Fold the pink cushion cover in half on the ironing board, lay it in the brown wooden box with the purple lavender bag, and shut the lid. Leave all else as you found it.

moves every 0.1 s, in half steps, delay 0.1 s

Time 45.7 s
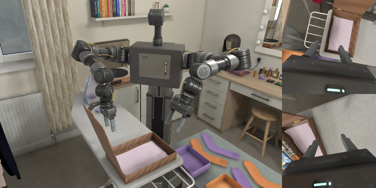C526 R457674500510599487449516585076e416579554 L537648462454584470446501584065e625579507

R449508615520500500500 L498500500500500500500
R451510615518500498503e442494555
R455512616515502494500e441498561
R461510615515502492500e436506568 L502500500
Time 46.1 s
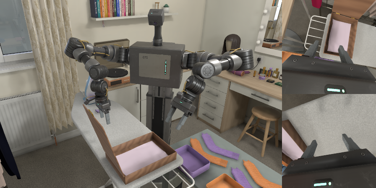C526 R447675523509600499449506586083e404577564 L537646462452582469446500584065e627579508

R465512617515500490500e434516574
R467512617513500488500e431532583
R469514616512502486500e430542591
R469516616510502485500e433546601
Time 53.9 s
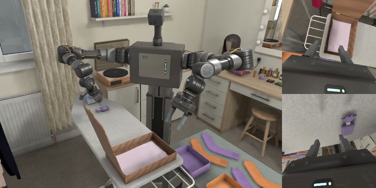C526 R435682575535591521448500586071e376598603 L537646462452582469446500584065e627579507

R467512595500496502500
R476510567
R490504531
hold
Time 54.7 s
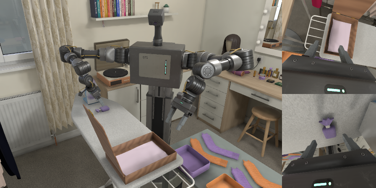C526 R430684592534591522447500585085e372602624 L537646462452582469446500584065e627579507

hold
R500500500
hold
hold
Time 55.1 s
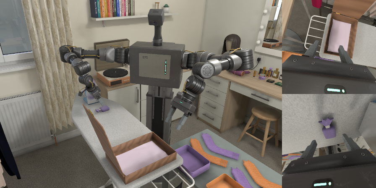C526 R430684592534591522447500585085e372602624 L537646462452582469446500584065e627579507

hold
R505522507e500502496
R512544515e497508492
R516556518e499520488
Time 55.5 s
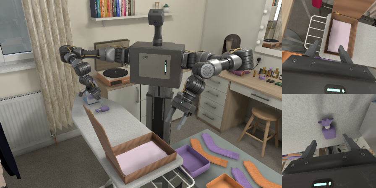C526 R430687593534591522447500585085e372602624 L537646462452582469446500584065e627579507

R518552514e500522484
R518546512
R513536509
R509522505
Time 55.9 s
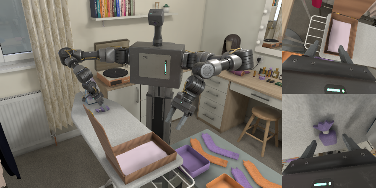C526 R434697596534591522447500585085e372606621 L537646462452582469446500584065e627579508

hold
hold
R500498502500500500497
hold
hold
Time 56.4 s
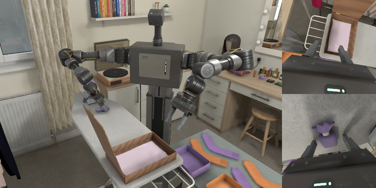C526 R434699596534591522447500585085e372608620 L537646462452582469446500584065e627579508

R500500500500500500497
hold
R500500500500500500497
hold
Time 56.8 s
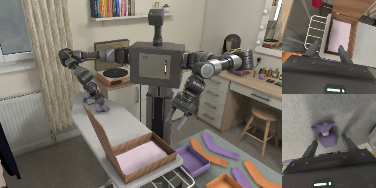C526 R435699596534591522447500585079e372608620 L537646462452582469446500584065e627579508

R500500500500500500497
hold
R500500500500500500497
hold
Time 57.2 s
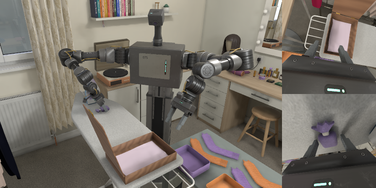C526 R434699596534591522447500585073e372608620 L537646462452582469446500584065e627579508

R500500500500500500497
hold
R500500500500500500497
hold
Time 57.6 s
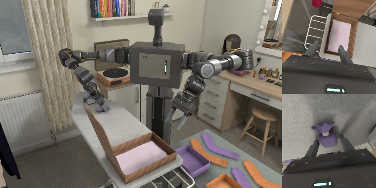C526 R434699596534591522447500585067e372608620 L537646462452582469446500584065e627579508

R500500500500500500497
hold
R500500500500500500497
hold
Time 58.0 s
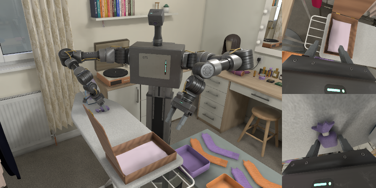C526 R434699596534591522447500585061e372608620 L537646462452582469446500584065e627579508

R500500500500500500497
hold
R500498502500500500497
hold
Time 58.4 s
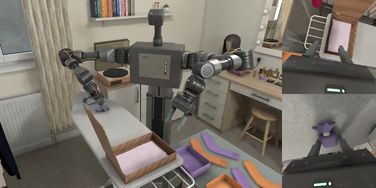C526 R434699596534591522447500585055e372608620 L537646462452582469446500584065e627579508

R500500500500500500497
hold
hold
hold
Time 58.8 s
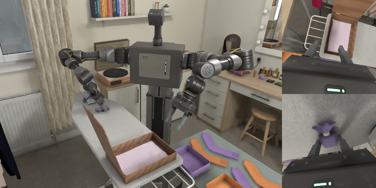C526 R434699596534591522447500585054e372608620 L537646462452582469446500584065e627579508

hold
hold
R502498500
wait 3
R500466500
R501432494
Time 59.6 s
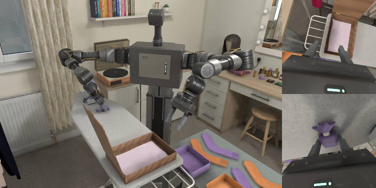C526 R435698596534591522447500585054e372608619 L537646462452582469446500584065e627579508

R508418467498502500500
R515428438500506500500
R521450409500510500500
R524472392502510500500e519466405
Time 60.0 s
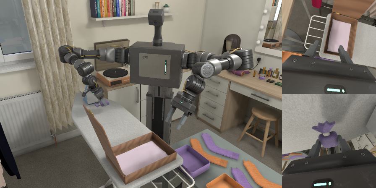C526 R436683588535592520449500586054e372602618 L537646463452582469446500584065e627579507

R525486386500512500500e525474402
R523488387500512500500e527480408
R525488390500512498500e530486416
R527488390498512498500
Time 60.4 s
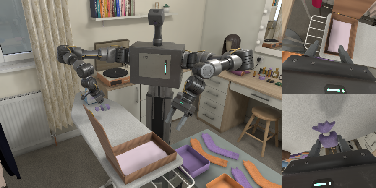C526 R441680565536591518456499590054e377596599 L537646462452582469446500584065e627579507

R529488388498512500500
R531488390500512500500
R537490389500510500500
R542492392498510500500
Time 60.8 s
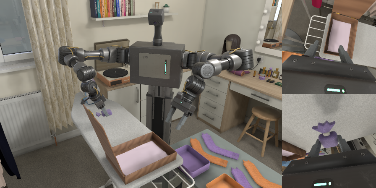C526 R446678545538591516463500593054e385594582 L537646462452582469446500584065e627579507

R546492396498510500500
R550494397498512500500
R555496401498512500500
R561498402498510500500
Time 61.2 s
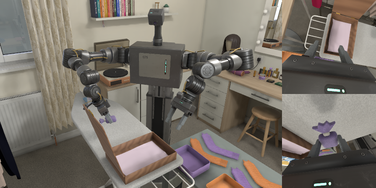C526 R457676521539591512471500596054e397594566 L537646462452582469446500584065e627579507

R565498406498510500500
R570500407500510500500
R572502411500510500500
R575504415498508500500
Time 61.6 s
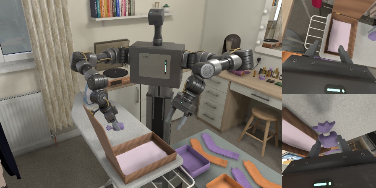C526 R468676504540591510476500597054e413595551 L537646462452582469446500584065e627579507

R577504416498508502500
R577504416498508502500
R579506416498508500500
R575512419500508500500
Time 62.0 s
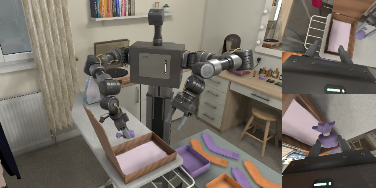C526 R484677487540591508482500598054e435597540 L537646462452582469446500584065e627579507

R564534430500508500500
R550556444498506500500
R527572469
R507572487e526554501
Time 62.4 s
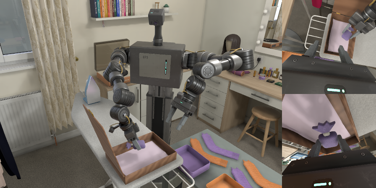C526 R498683473541591506487499599054e464605534 L537646462452582469446500584065e627579507

R494562499e498538502
R494544501498500500518e496528502
R498524500e498516502
Re500506500
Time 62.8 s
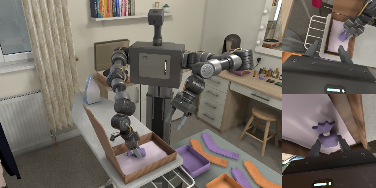C526 R498696471541591505487500599062e467614534 L537646462452582469446500584065e627579507

hold
hold
hold
hold
